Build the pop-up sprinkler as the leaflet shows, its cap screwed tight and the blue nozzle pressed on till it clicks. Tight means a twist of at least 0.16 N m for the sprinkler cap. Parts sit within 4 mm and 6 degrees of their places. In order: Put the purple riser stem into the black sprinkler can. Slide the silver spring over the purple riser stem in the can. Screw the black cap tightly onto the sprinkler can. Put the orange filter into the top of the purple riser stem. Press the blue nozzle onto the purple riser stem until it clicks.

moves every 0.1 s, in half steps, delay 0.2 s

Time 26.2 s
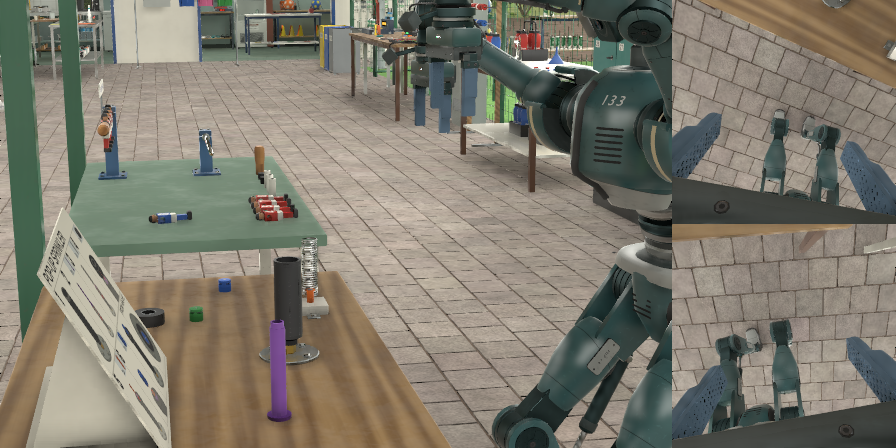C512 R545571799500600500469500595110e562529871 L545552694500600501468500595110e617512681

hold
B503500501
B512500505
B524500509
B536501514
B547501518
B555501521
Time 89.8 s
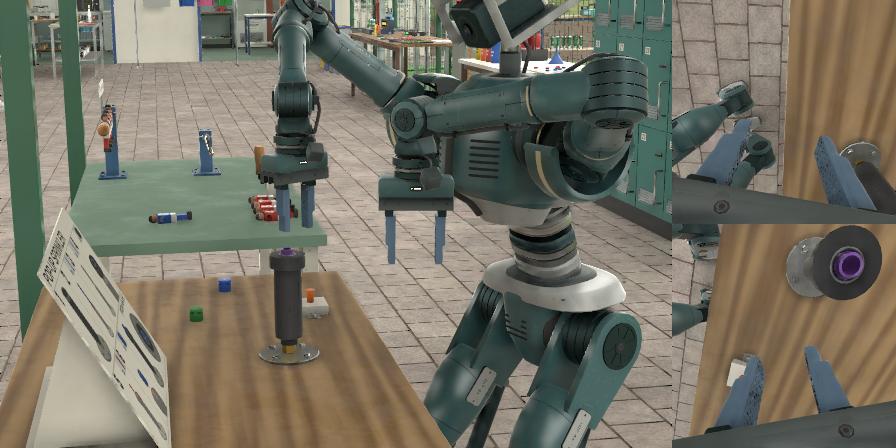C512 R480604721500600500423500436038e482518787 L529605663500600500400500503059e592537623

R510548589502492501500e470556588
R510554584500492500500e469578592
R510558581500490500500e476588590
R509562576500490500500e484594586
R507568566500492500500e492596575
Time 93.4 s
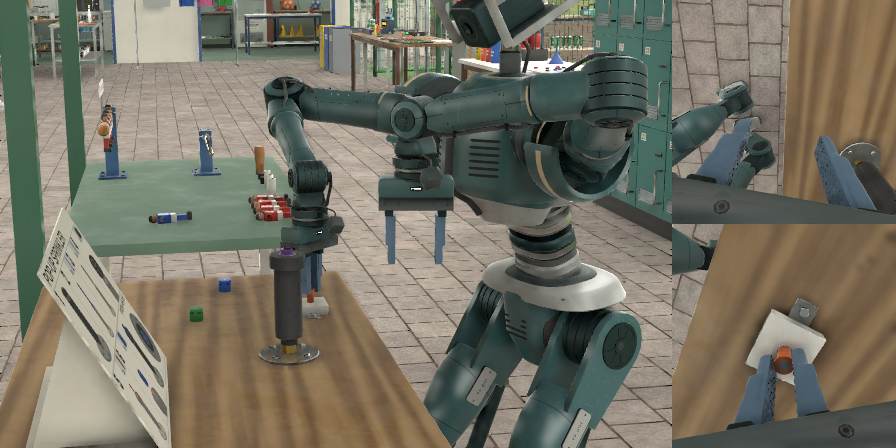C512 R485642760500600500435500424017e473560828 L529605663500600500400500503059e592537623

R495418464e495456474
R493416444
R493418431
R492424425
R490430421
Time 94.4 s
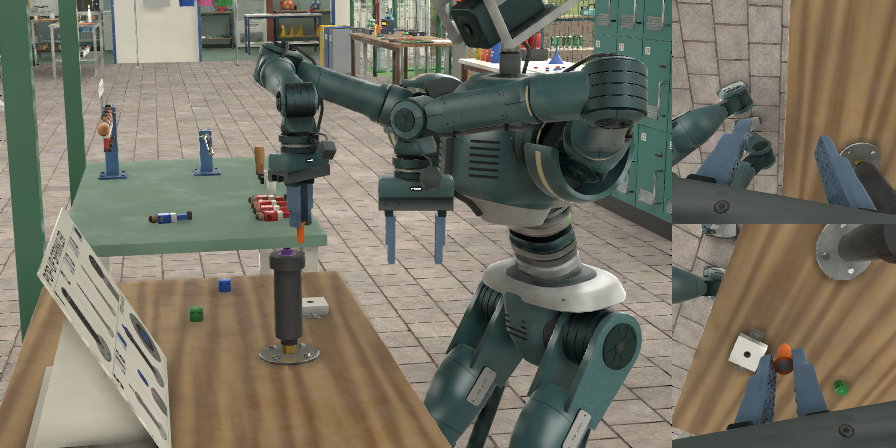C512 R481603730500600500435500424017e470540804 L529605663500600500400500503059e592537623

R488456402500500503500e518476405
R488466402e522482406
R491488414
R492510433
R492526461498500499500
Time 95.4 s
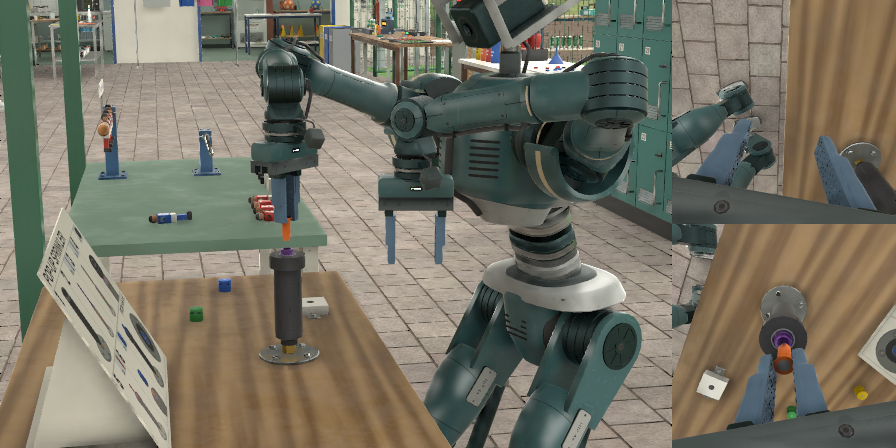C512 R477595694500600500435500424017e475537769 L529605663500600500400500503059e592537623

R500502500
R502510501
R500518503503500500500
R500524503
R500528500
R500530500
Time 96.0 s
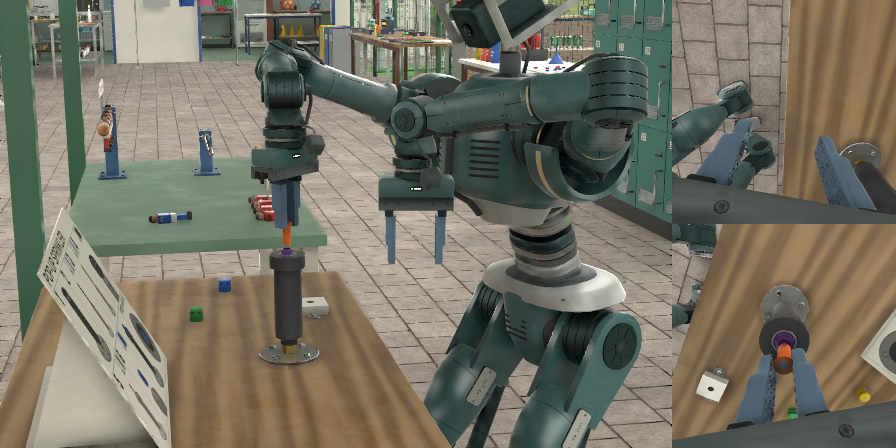C512 R477598694500600501435501424017e475538769 L529605663500600500400500503059e592537623

R500528500
R500530500
R500528500
hold
hold
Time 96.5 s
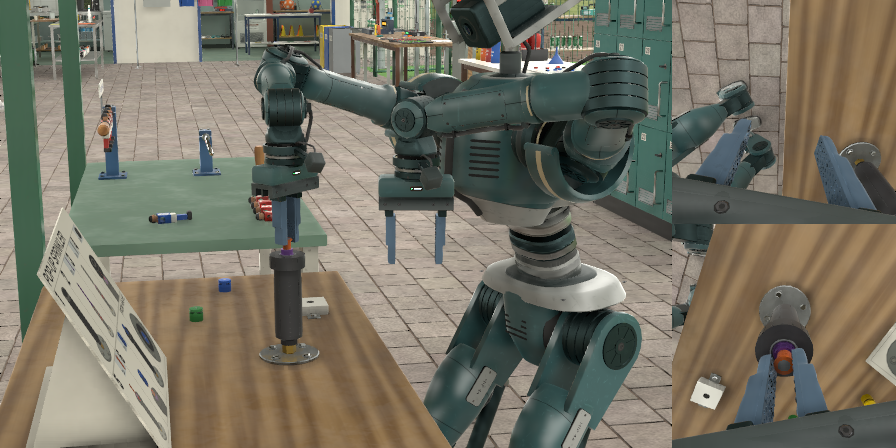C512 R477605694500600501435501424017e474541768 L529605663500600500400500503059e592537623

hold
R500504500500500500510
R500504500500500500508
hold
hold
hold
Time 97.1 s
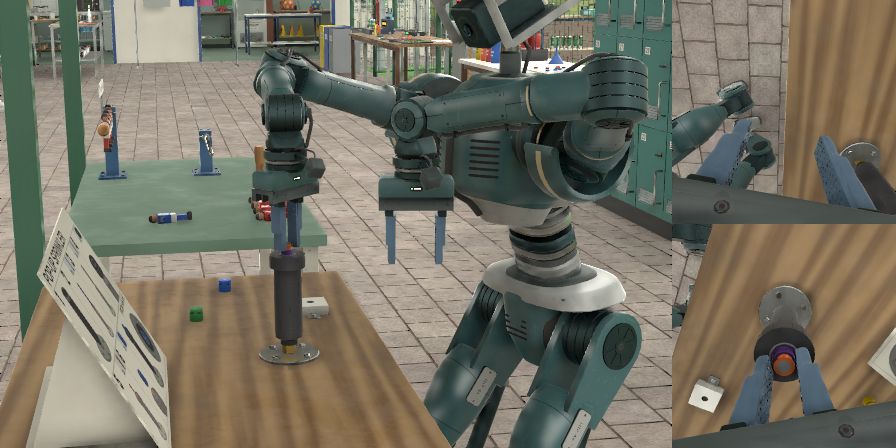C512 R478606694500600501435501424025e473542768 L529605663500600500400500503059e592537623

R500494500
R500488500
R500486500
R500488500
R500492500
hold
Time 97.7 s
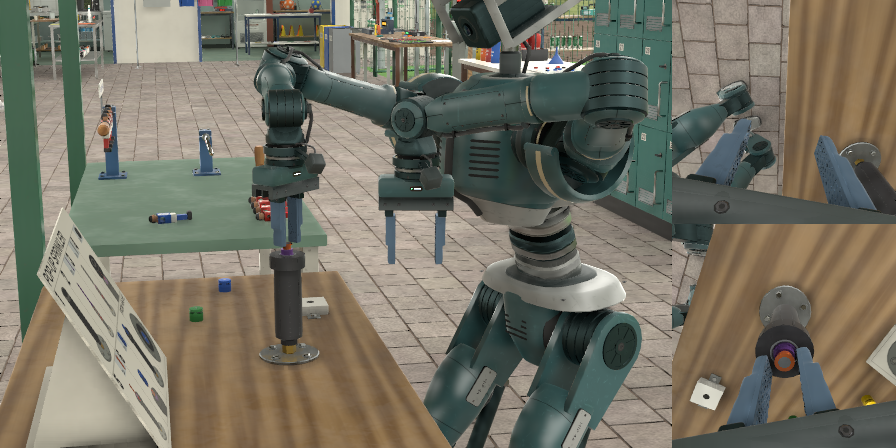C512 R478604695500600501435501424025e474541769 L529605663500600500400500503059e592537623

hold
R500500500500500500484
hold
hold
hold
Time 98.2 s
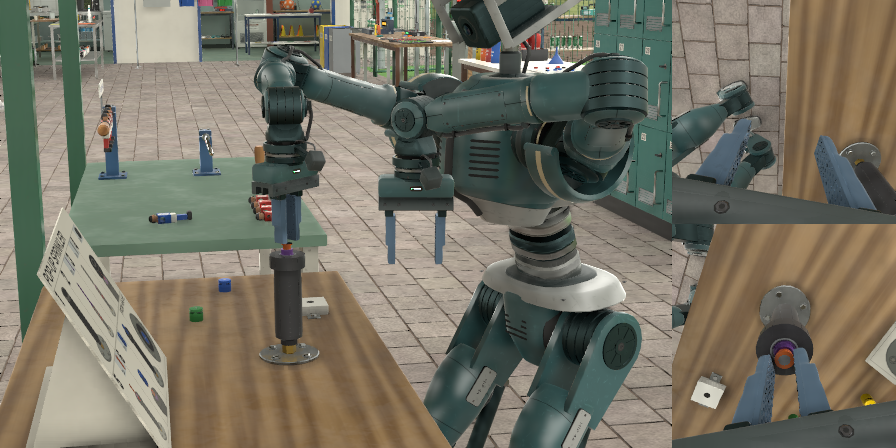C512 R478603695500600501435501424015e474541769 L529605663500600500400500503059e592537623

R500502500
R500506500
R500510500
R500514500
R500516500
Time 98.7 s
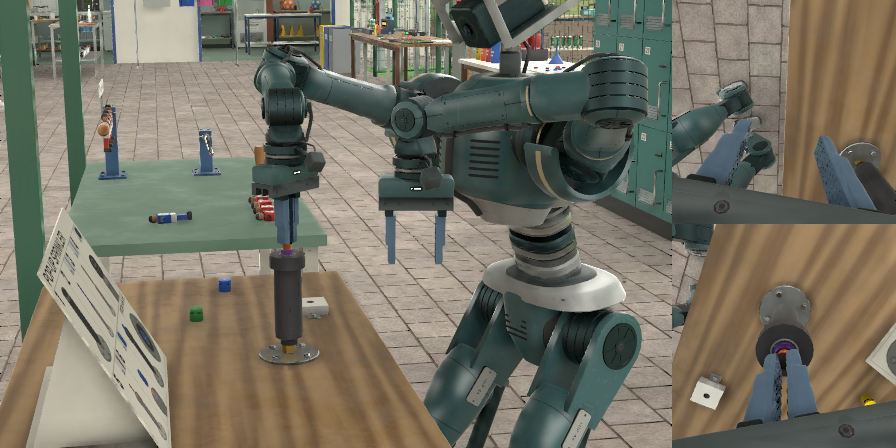C512 R478604695500600501435501424007e474541769 L529605663500600500400500503059e592537623

R500518500
R500516500
hold
R499512502501500498500
hold
hold
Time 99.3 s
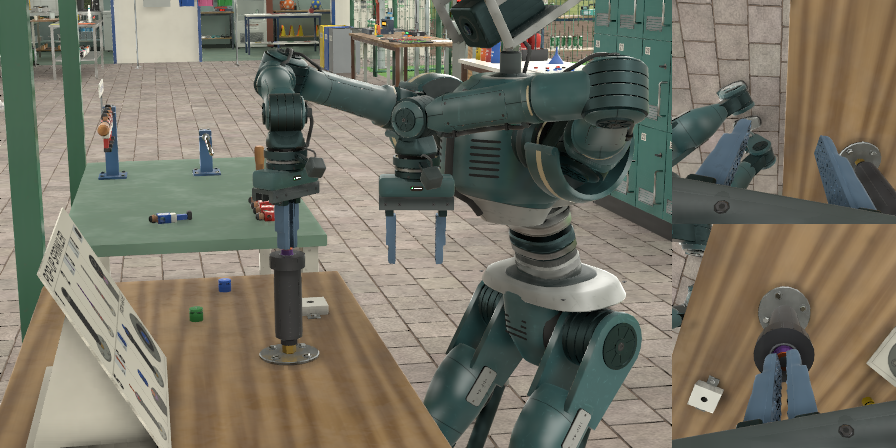C512 R478606694500600501435500424007e473542768 L529605663500600500400500503059e592537623

R499500504501500498539
R496490512
R486486537500500500500
R477488566
R470498588
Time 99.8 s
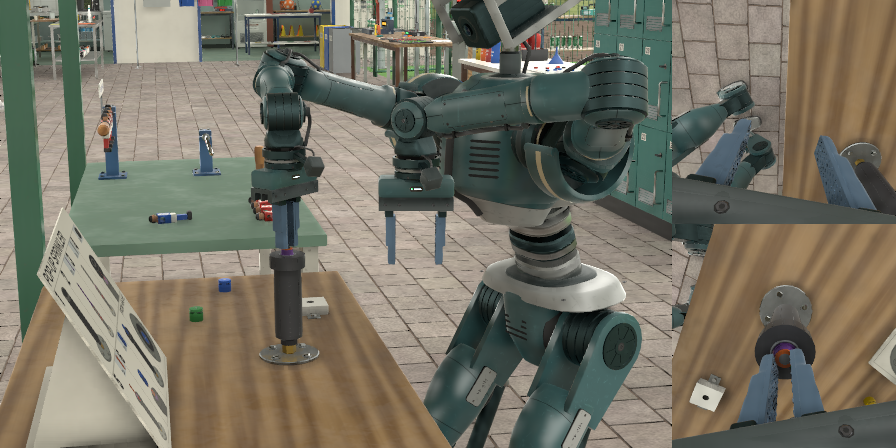C512 R477605695501600501435502424018e473542770 L529605663500600500400500503059e592537623

R466508595
R465516597500500500500
R464520599
R464522599e502512595
R465524597e509512593
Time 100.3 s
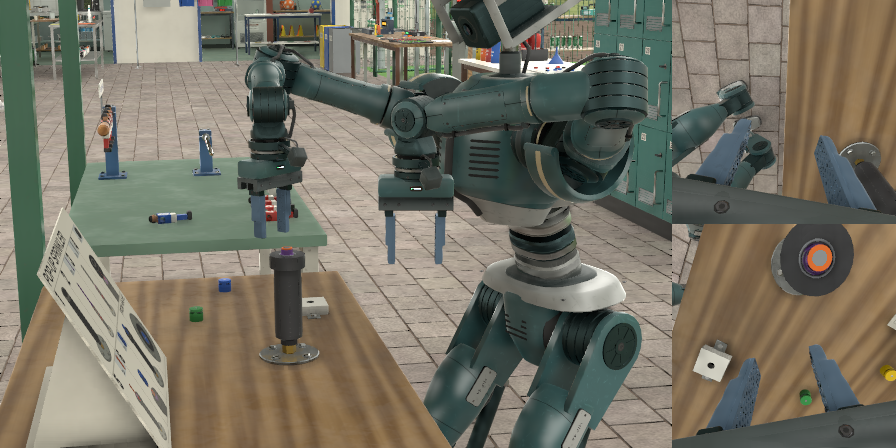C512 R469606718500600501435501424046e469542792 L529605663500600500400500503059e592537623

R466526595
R465526594
R465528594500500500500
R466532595
R466534595
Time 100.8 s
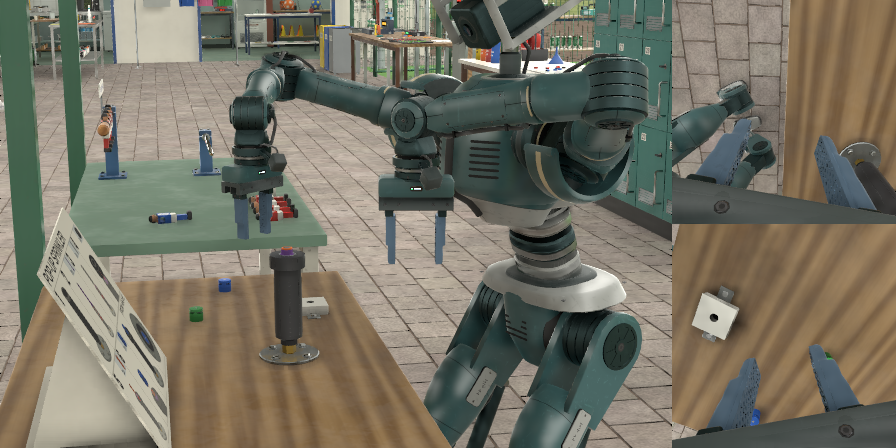C512 R459612745501600501435501424046e471547818 L529605663500600500400500503059e592537623

R465534594
R464536591e535524563
R466540590499500502500e539526561
R466542590e538526552
R468548589
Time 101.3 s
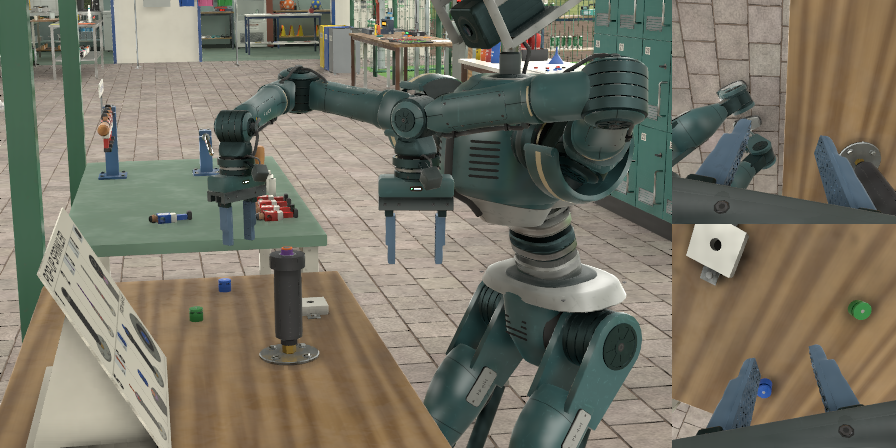C512 R450622771501600501435501424046e480556839 L529605663500600500400500503059e592537623

R469552579
R473558570
R482550546
R492536524
R497518508
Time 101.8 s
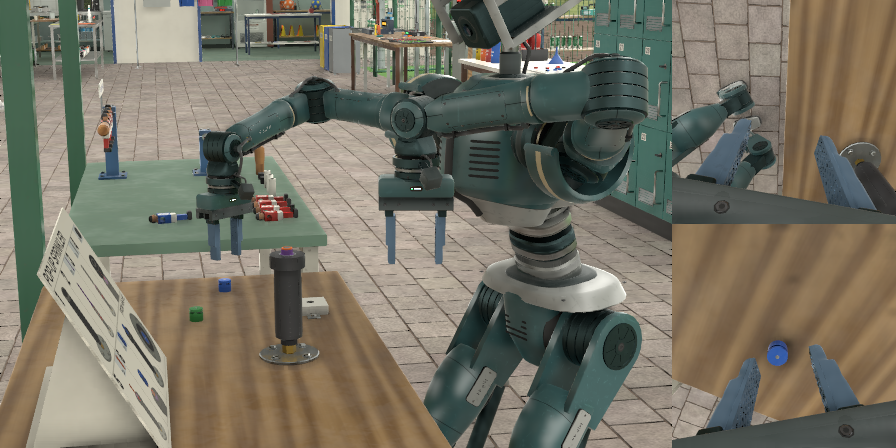C512 R442635793500600500435500424046e488563850 L529605663500600500400500503059e592537623

R499506502
hold
hold
R500512500
R500526503
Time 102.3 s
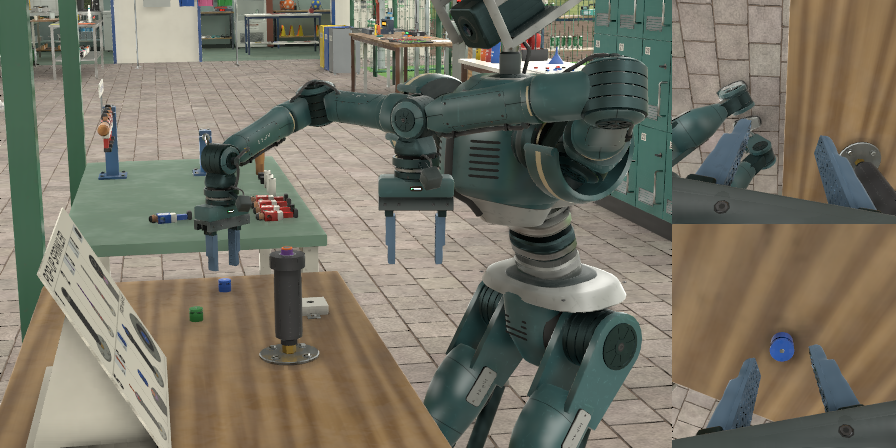C512 R441640797500600500435500424046e489564850 L529605663500600500400500503059e592537623

R500536503
R500538503
R502534501
R502528501
R500516500
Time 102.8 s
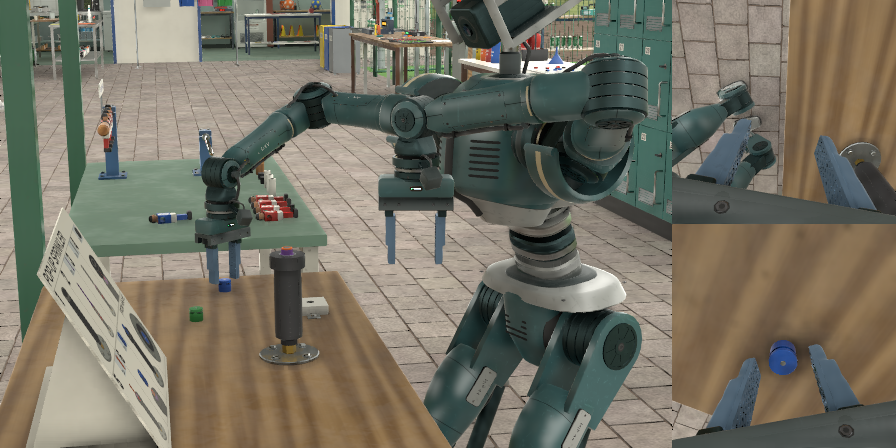C512 R441648797500600500435500424046e488565849 L529605663500600500400500503059e592537623

hold
hold
R500500500500500500460
R500500500500500500460
R500500500500500500460
R500500500500500500463
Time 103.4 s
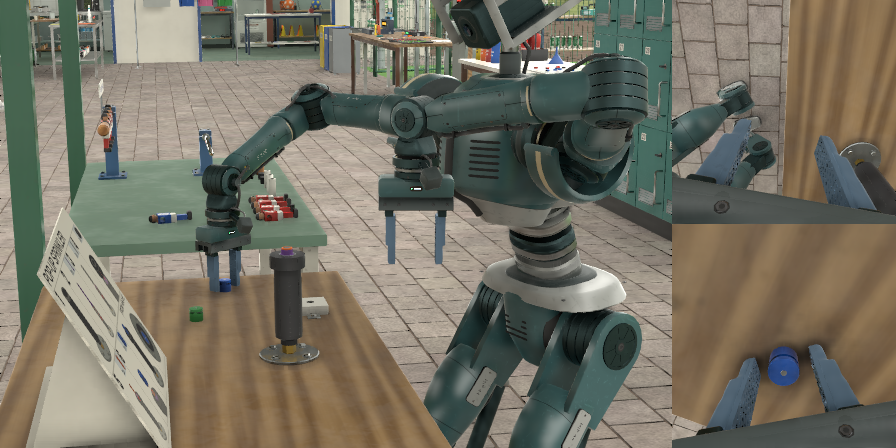C512 R441651797500600500435500424042e487565848 L529605663500600500400500503059e592537623

hold
hold
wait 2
R502486494
R505470486
R513454464
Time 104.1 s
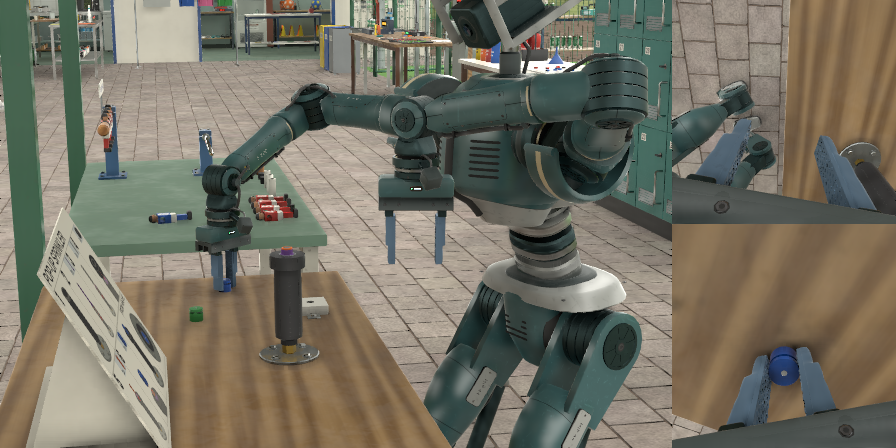C512 R441651797500600500435500424025e487565848 L529605663500600500400500503059e592537623

R523444442
R527438427
R530440422
R531444418
R531446418e469468455
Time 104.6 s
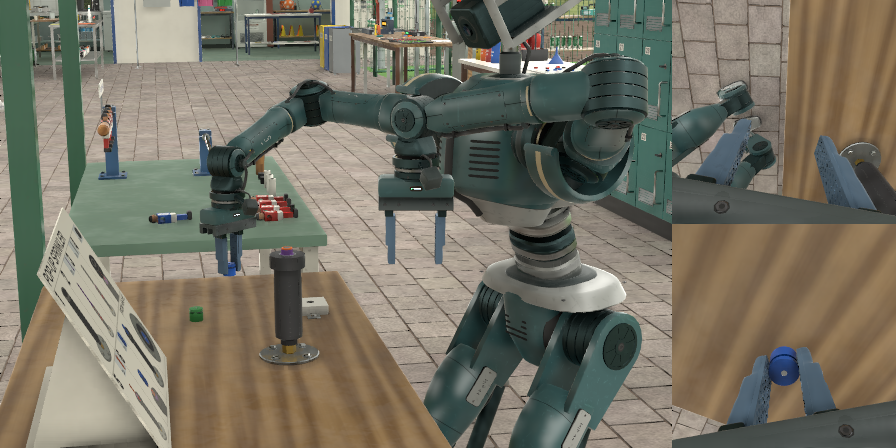C512 R445639786500600500435500424025e485563846 L529605663500600500400500503059e592537623

R530446417
R531448415
R531450415
R531450415500500500500
R532452413
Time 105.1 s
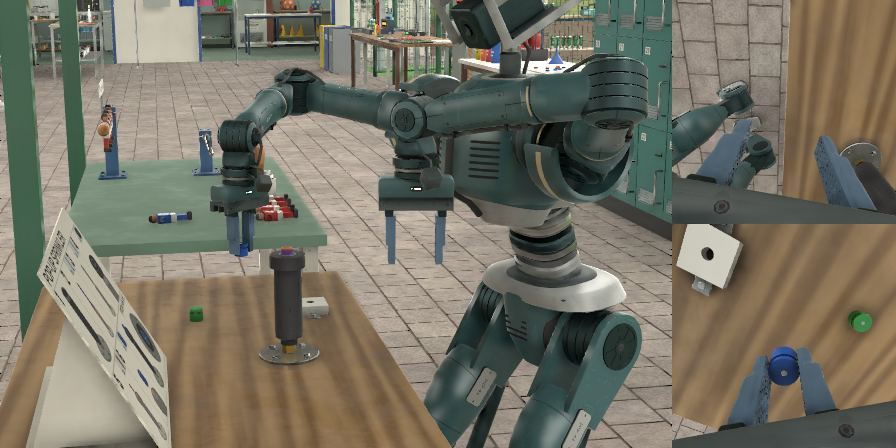C512 R453624763500600500435500424025e476555833 L529605663500600500400500503059e592537623

R532454413
R532454413e485462422
R530456412
R532458411
R532460411
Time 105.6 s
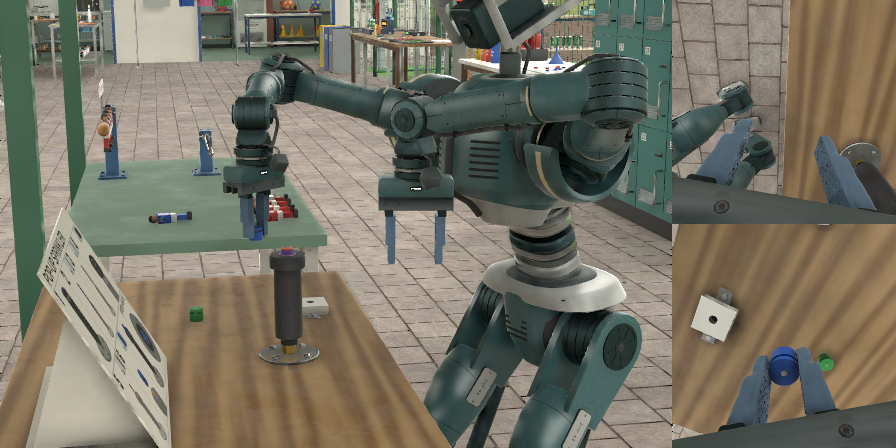C512 R462610739500600500435500424025e470547813 L529605663500600500400500503059e592537623

R533460409500500500500
R533462409
R532468406
R531476408
R530492419
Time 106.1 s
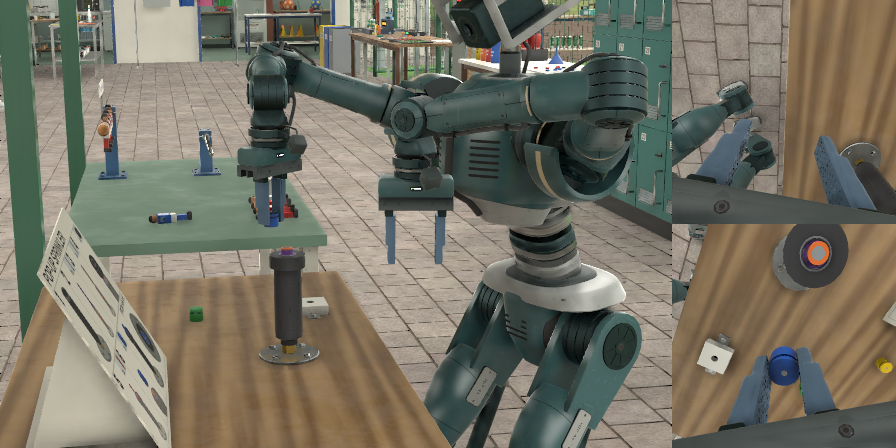C512 R471599714500600501435500424025e470540789 L529605663500600500400500503059e592537623

R525508436
R512522461
R504526485
R500518497
hold
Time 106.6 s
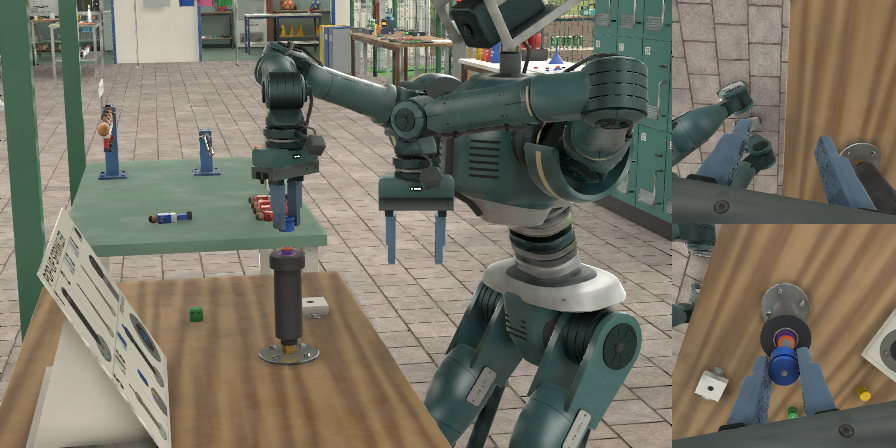C512 R478598695500600501435500424025e474540770 L529605663500600500400500503059e592537623

hold
hold
R499510502
R500520500498500499500
R500522500
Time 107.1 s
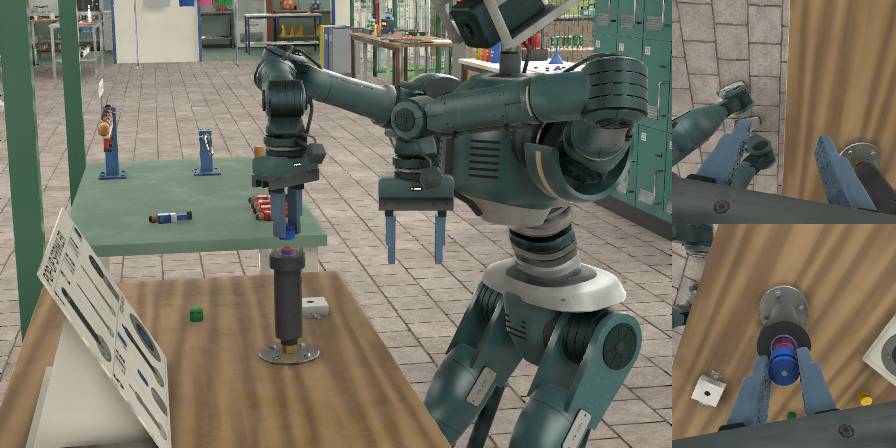C512 R478601694500600500435500424025e474541769 L529605663500600500400500503059e592537623

R499518502
R499510502
R496504502
R497502500
R498502496
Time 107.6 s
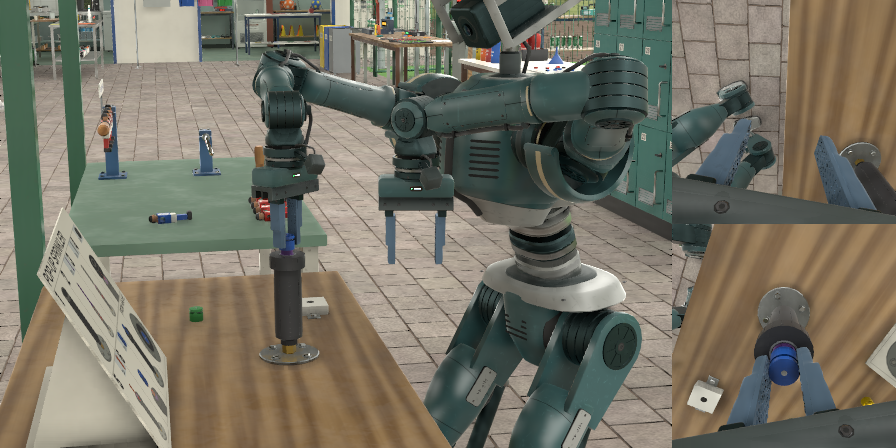C512 R477605695500600499435500424025e473543770 L529605663500600500400500503059e592537623

R501502496
R502502497
R504502498
R506502499
R504500501
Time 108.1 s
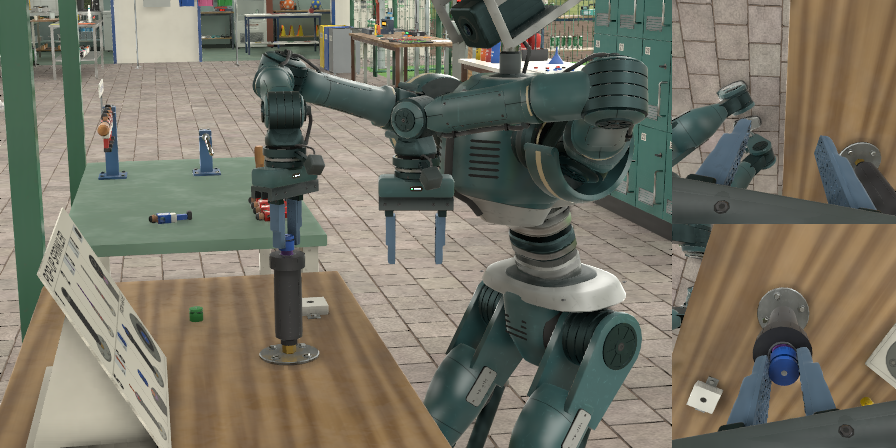C512 R477605694500600500435500424025e473543769 L529605663500600500400500503059e592537623

R503500502
R502500504
R501500506
R499500504
R498500503
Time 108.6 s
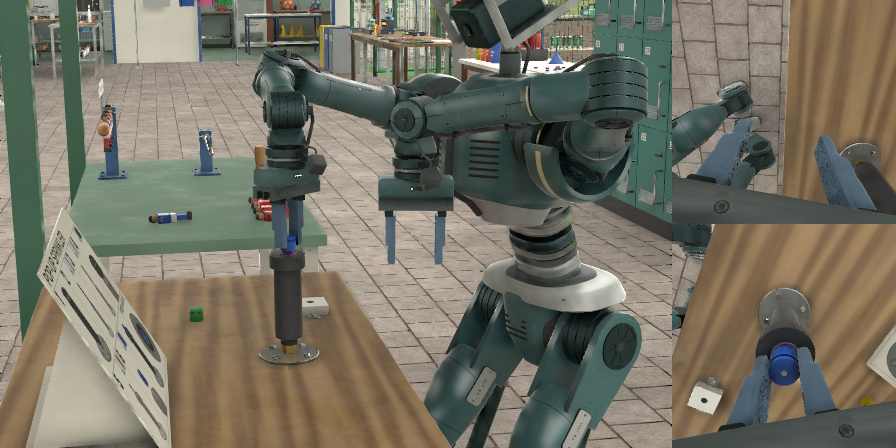C512 R478605695500600499435499424025e473543770 L529605663500600500400500503059e592537623

R496500502
R494500501
R497500498
R501502498
R503506500
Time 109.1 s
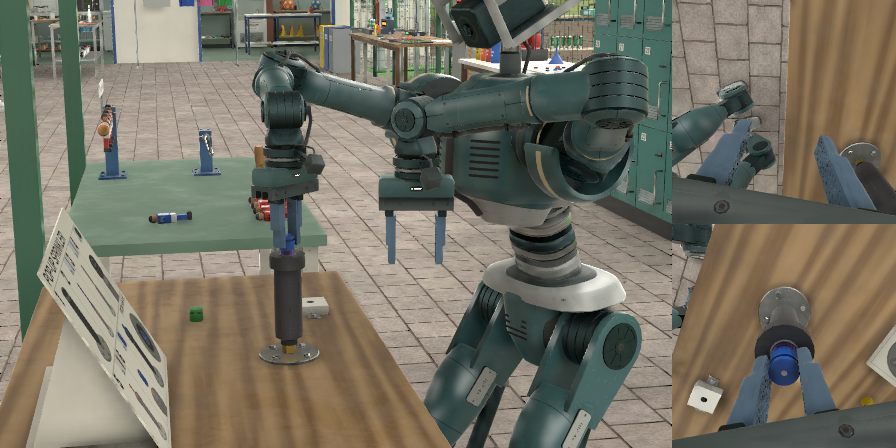C512 R477605695500600499435500424025e473543770 L529605663500600500400500503059e592537623

R501510498
R500516500
R500520500
R500524500
R500528500
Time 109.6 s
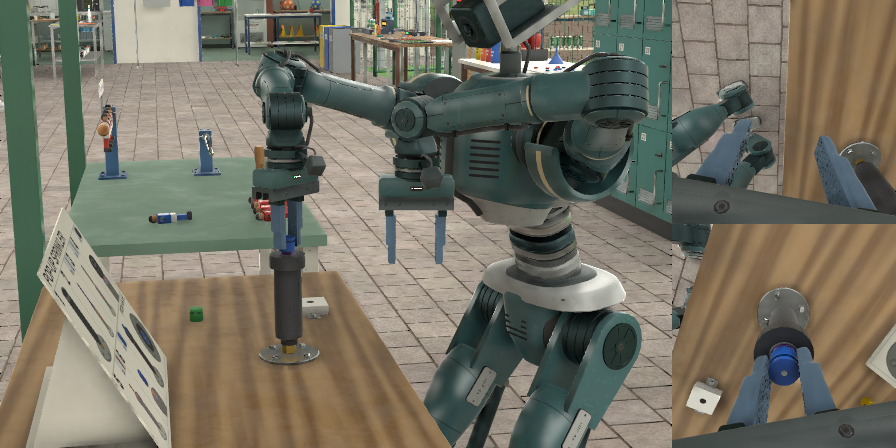C512 R478606694500600499435499424025e473543770 L529605663500600500400500503059e592537623

hold
R500526503
hold
hold
R500528503
R502530501
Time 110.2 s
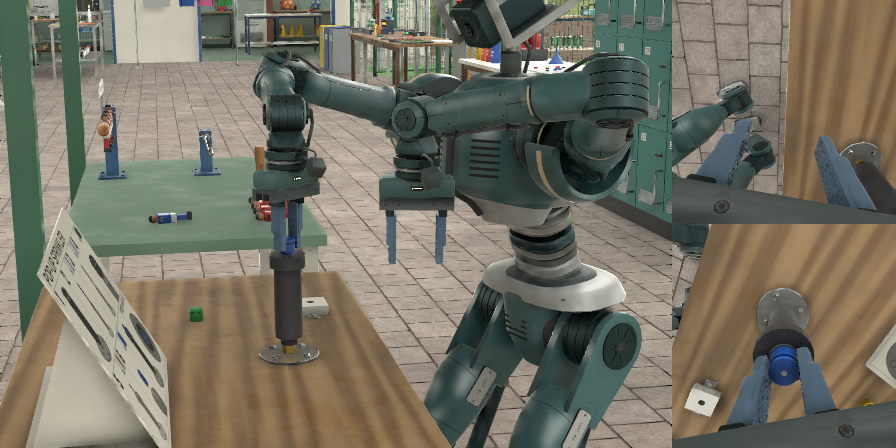C512 R478606694499600499435499424025e473544769 L529605663500600500400500503059e592537623

hold
R499526502
hold
hold
R502520501
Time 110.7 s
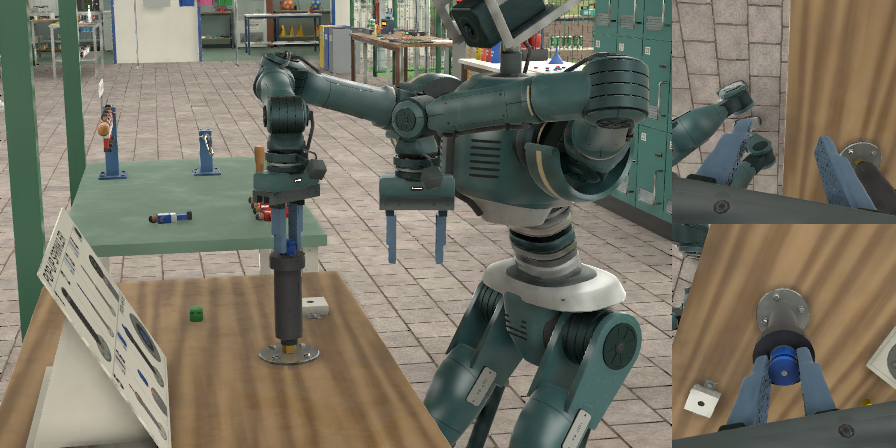C512 R478607694499600499435499424025e473544769 L529605663500600500400500503059e592537623

R502514501
R502506501
R500500503
R502492501
R500488500
R500490500
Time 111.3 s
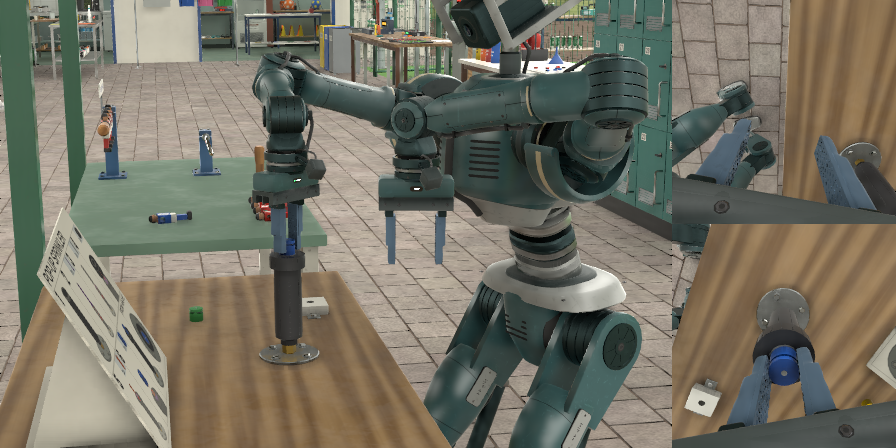C512 R478607694500600499435499424025e473544770 L529605663500600500400500503059e592537623

R500496500
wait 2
R500500500
R500504500
R500508500
R500508500
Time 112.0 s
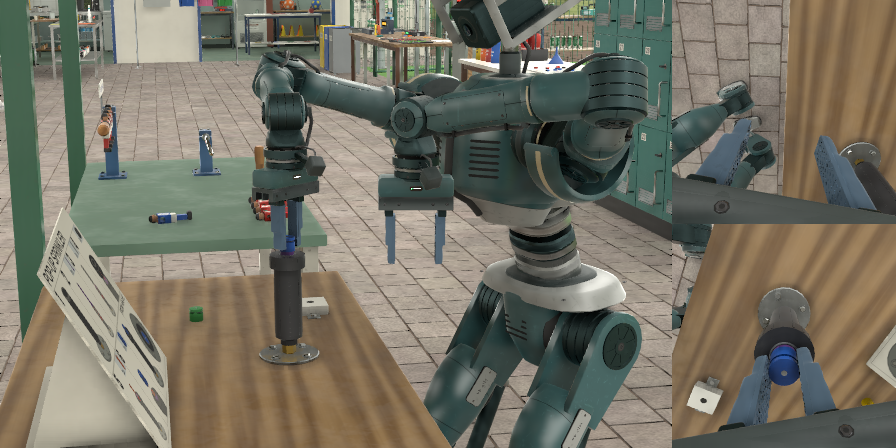C512 R478606695500600499435500424025e473543770 L529605663500600500400500503059e592537623

R500504500
R500502500500500500521
hold
hold
hold
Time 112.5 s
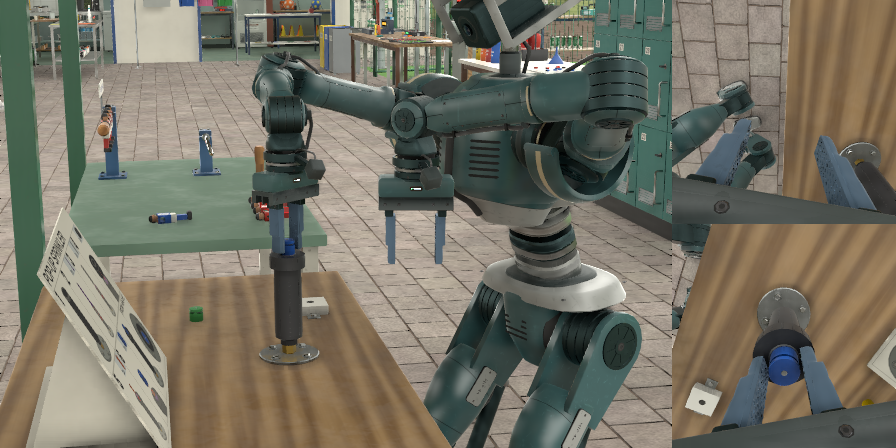C512 R477607694500600500435500424035e473544769 L529605663500600500400500503059e592537623

R502498501500500500534
R502486501
R500468500
R498442499
R500420500
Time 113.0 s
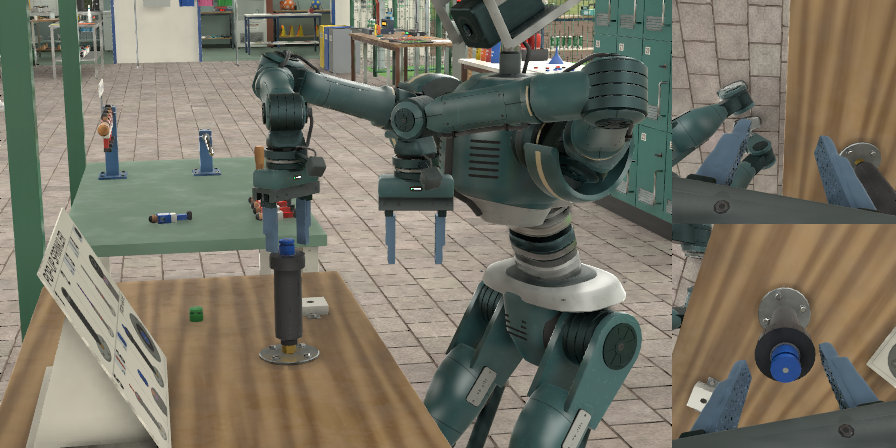C512 R478605695500600500435500424068e473543770 L529605663500600500400500503059e592537623

R500408500
R500412500e520456498
R501434498
R501458498
R500480500
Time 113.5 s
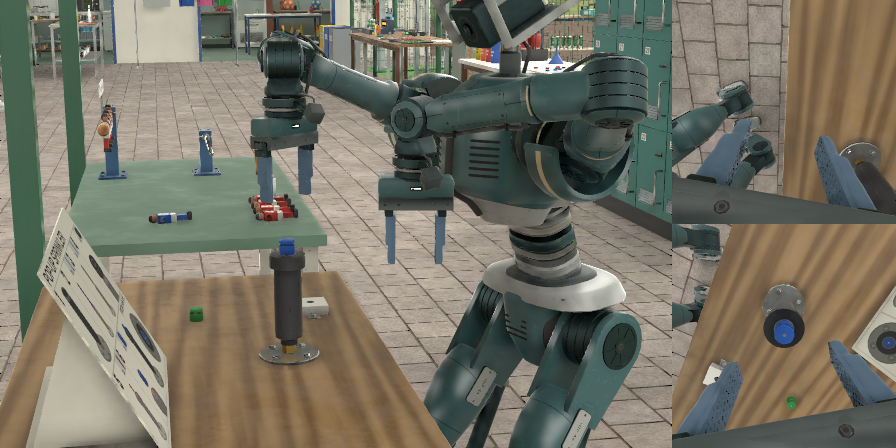C512 R478583694500600499435499424080e476534770 L529605663500600500400500503059e592537623

hold
hold
hold
hold
hold
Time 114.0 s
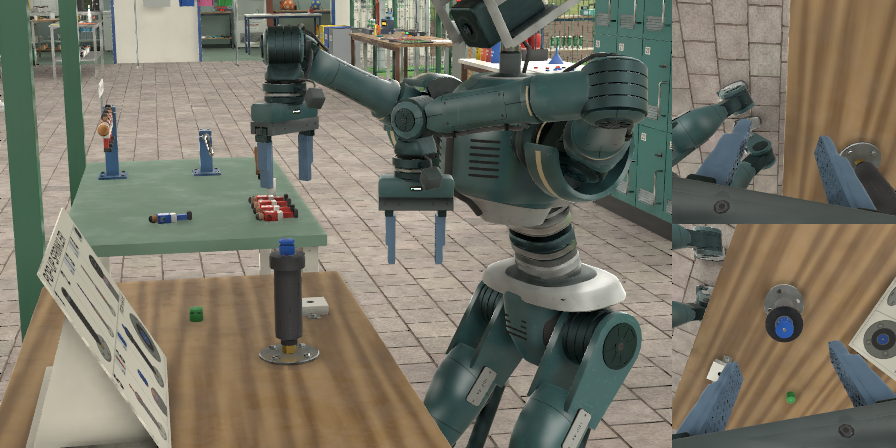C512 R478580694500600499435500424080e478531770 L529605663500600500400500503059e592537623

hold
hold
hold
hold
hold
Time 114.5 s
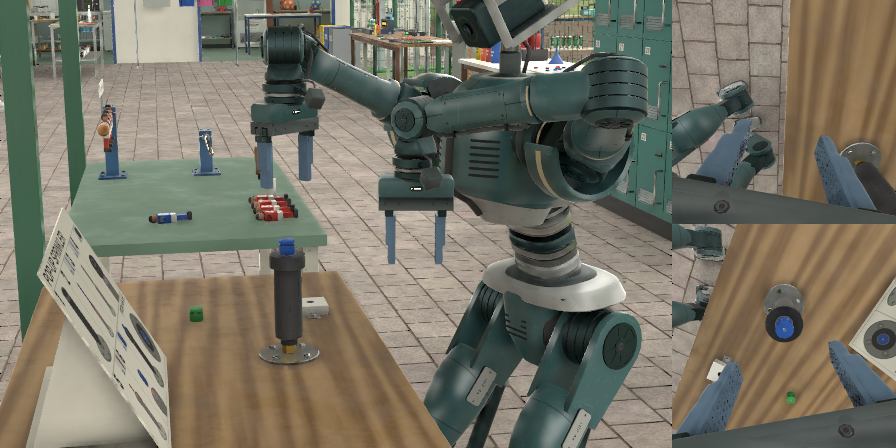C512 R478580694500600499435500424080e478531770 L529605663500600500400500503059e592537623

done
